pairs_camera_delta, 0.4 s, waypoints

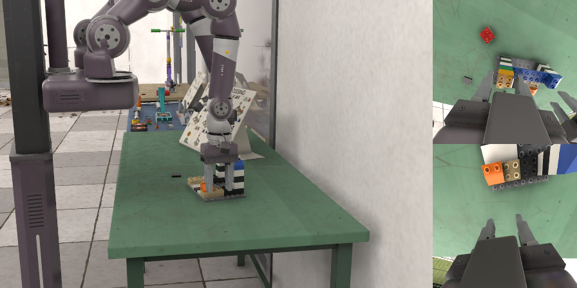R 7 118 1388, -1 98 21, 94 -7 34, 48. L 18 4 1608, 1 98 22, 34 20 -92, 49. Base. Camera 480, 0 -98 -22

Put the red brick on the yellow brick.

R: position x=+0 y=+0 z=+0 | L: position x=+13 y=-31 z=-1 rotation rx=+0.0 ry=+3.4 rz=+0.7 | base forward=+0 left=+0 turn_left=+0.0
